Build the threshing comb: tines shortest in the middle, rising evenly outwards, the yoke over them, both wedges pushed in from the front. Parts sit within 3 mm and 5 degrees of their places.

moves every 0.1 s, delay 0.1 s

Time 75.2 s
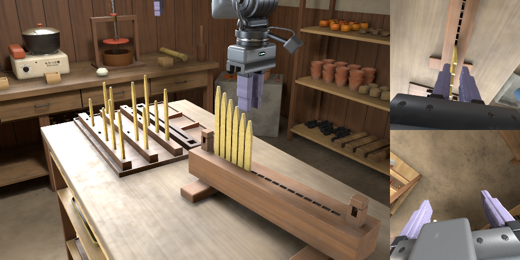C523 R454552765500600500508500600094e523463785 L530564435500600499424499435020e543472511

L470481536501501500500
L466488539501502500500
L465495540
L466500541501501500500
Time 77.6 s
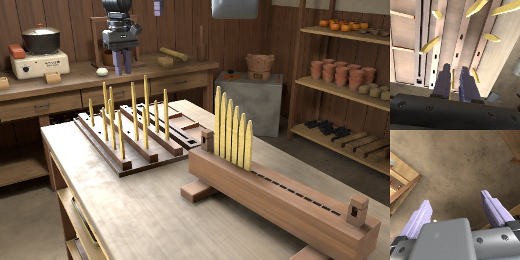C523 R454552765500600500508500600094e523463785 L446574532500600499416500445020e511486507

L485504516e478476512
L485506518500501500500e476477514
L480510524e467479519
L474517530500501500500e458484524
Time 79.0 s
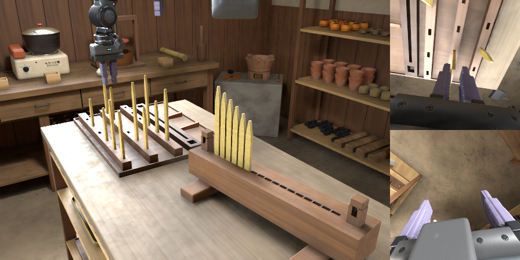C523 R454552765500600500508500600094e523463785 L431586548500600500415500448020e487475520

L502529501500500500493
L502531501
L500525500
L499514500
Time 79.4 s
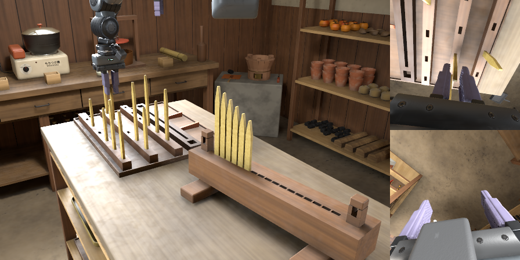C523 R454552765500600500509500600094e523463785 L432598548500600500415500448020e482480522

hold
hold
L500500500500500500487
hold
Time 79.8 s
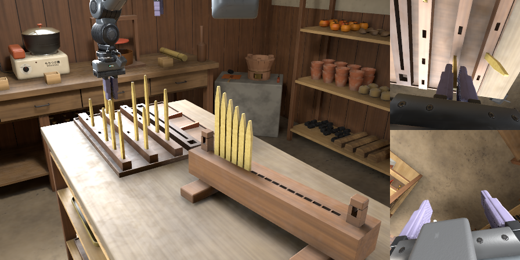C523 R454552765500600500508500600094e523463785 L432600548500600500415500448006e481481522

hold
hold
L500498500
L500488500
L500475500
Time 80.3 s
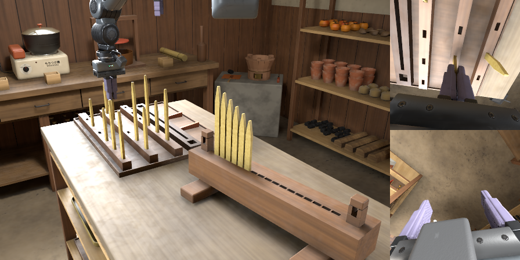C523 R454552765500600500508500600094e523463785 L432599549500600500415500448006e482480522

L501461499
L503452498
L509453491500499500500
L516459483
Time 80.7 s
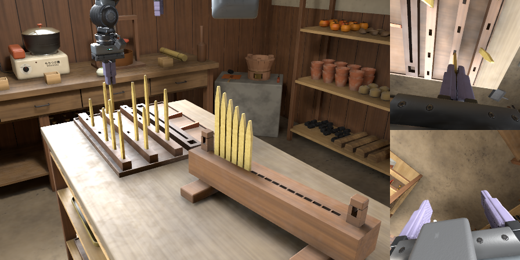C523 R454552765500600500508500600094e523463785 L433581548499600500415499448006e493473518

L522470477500499499500
L525479474e538520478
L526484474499499499500e537527479
L524487477e530515488
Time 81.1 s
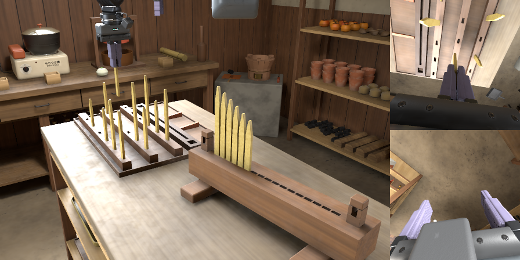C523 R454552765500600500508500600094e523463785 L443568537499600500416500447006e510480509

L521489479e526496496
L520489478500499500500e527479502
L526486473e532460511
L533481467500499499500e539452517
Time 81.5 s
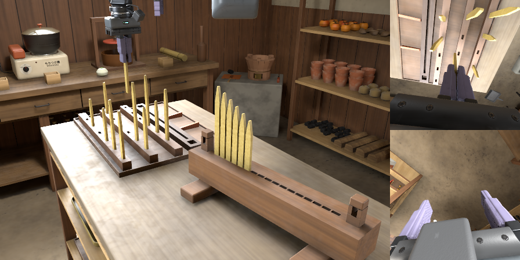C523 R454552765500600500508500600094e523463785 L452563528500600500416500446006e523471510

L536479464500498500500e541461518
L536479464
L536482464500499499500
L536484463500498499500e532489512
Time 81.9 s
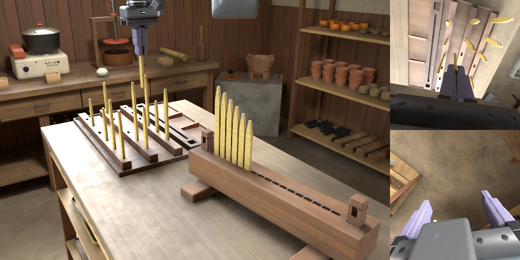C523 R454552765500600500508500600094e523463785 L468553512499600500417500444006e541458518

L537490462e530495510
L538497461500499500500
L538502461
L537505461499499500500
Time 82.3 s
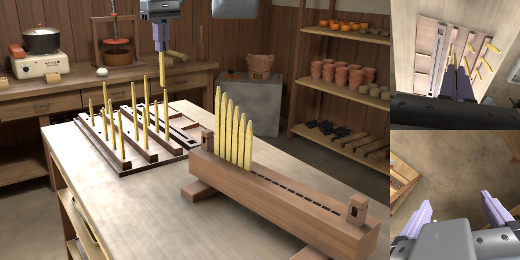C523 R454552765500600500508500600094e523463785 L485550495500600501418500442006e552456522

L537506462499498499500
L537507462
L538507461500498500500
L538507461
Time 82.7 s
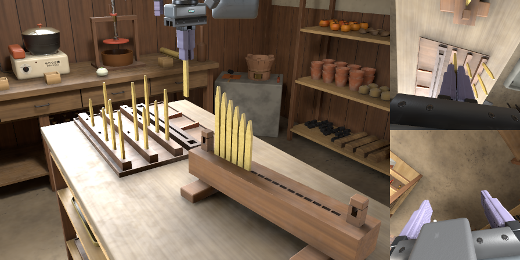C523 R454552765500600500508500600094e523463785 L502553478500600501420500441006e556456524

L538507462499499500500
L537508462499499500500
L537509462499498500500
L537509462
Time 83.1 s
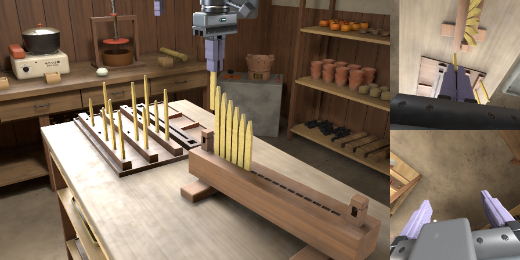C523 R454552765500600500508500600094e523463785 L520557461500600500421500439006e556459521

L537511462500499499500
L536513462500498500500
L533515462499498500500
L529516461
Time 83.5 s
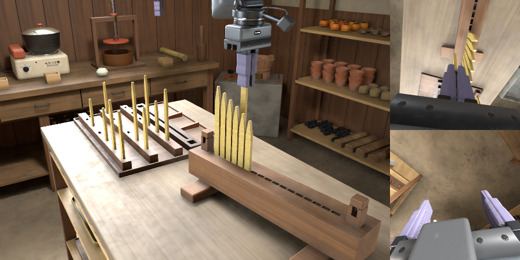C523 R454552765500600500508500600094e523463785 L536562444499600501423500437006e551467515

L513519464499499500500
L494522470
L486525480500499499500
L487525489
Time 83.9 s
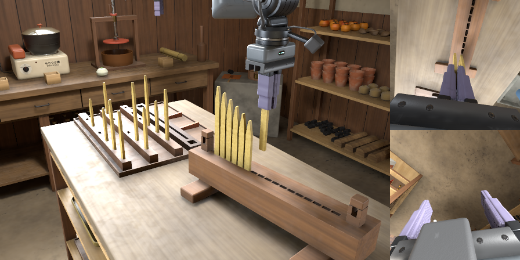C523 R454552765500600500509500600094e523463785 L539572429500600500423500436006e540482507

L492518496
L497508499
hold
hold
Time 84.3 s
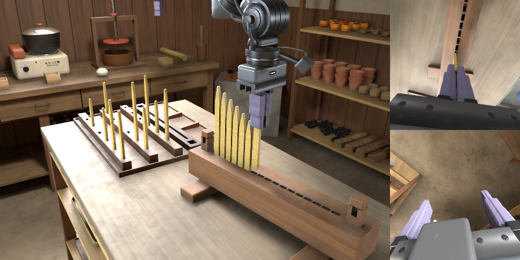C523 R454552765500600500508500600094e523463785 L537577428500600500424500435006e538486506

hold
hold
L500500500
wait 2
L499502499
L498505499
L499506499
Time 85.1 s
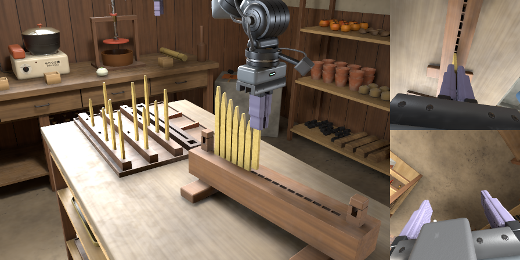C523 R454552765500600500508500600094e523463785 L537578427500600500424500435006e537487506

L500506500
L500506500
L499507500
hold
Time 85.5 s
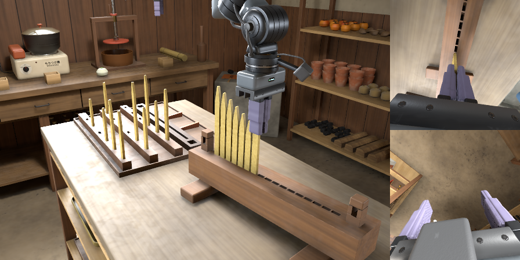C523 R454552765500600500508500600094e523463785 L537581427500600500424500436006e537489505

hold
hold
L501500500
hold
L500500500
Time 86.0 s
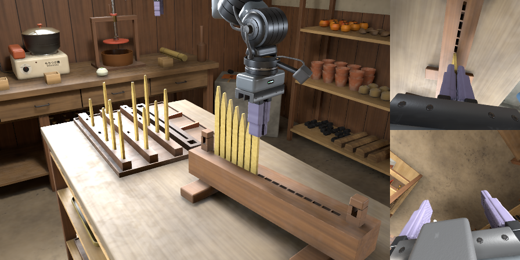C523 R454552765500600500508500600094e523463785 L537581427500600500424500435006e537489505

L500501500
L500509500
L500516500
L499516500
